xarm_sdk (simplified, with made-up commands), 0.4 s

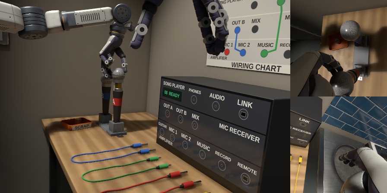R 643 -1 350, 0 0 -100, 100 0 0, 96, tips 15 -12 123, 21 106 124, 4 106 125, -13 107 122, -28 104 102. L 521 600 250, 40 -24 -89, 82 -33 46, 46, tips 15 -18 124, 24 -78 125, 6 -79 125, -10 -43 56, -22 -42 51. Camera 583 -385 334, 5 98 -17, 100 -4 6
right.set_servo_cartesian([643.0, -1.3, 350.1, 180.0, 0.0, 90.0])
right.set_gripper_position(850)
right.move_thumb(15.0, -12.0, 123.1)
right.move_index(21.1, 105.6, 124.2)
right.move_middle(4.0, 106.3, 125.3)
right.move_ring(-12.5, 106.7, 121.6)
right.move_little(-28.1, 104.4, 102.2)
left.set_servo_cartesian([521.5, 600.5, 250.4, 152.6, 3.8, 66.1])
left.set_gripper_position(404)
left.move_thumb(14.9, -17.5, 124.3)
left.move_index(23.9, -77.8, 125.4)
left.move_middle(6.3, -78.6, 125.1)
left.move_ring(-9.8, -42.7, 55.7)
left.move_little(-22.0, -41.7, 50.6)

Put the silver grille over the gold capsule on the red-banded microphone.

right.set_servo_cartesian([643.1, -1.5, 349.9, 180.0, 0.0, 90.0])
left.set_servo_cartesian([521.1, 599.2, 248.5, 152.6, 3.8, 66.1])
left.set_gripper_position(275)
left.move_thumb(16.9, -41.5, 118.3)
left.move_index(22.6, -65.1, 123.5)
left.move_middle(6.3, -67.6, 122.1)
left.move_ring(-9.9, -42.9, 55.4)
left.move_little(-21.5, -41.4, 50.7)
